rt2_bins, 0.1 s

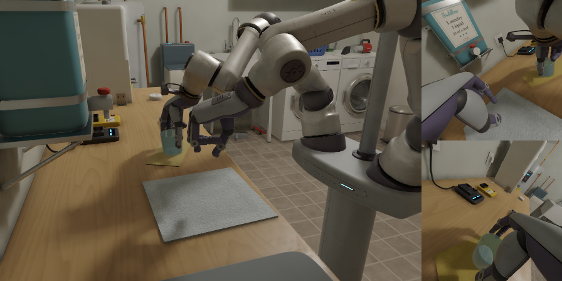R 607 -176 49, 13 1 -99, 1 -100 -1, 85, tips 17 0 137, 27 102 138, 6 102 138, -11 31 88. L 623 100 119, 3 -21 -98, -88 46 -13, 6, tips 17 -31 137, 24 -71 138, 6 -36 99, -11 -31 88. Camera 904 692 398, -41 -83 -37, -90 44 0

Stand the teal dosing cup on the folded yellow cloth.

0 126 128 140 128 128 128 49 128 128 128 128 128 128 128 128 128 128 128 128 128 128 128 128 128 128 240 128 128 128 128 128 128 128 128 128 128 128 128
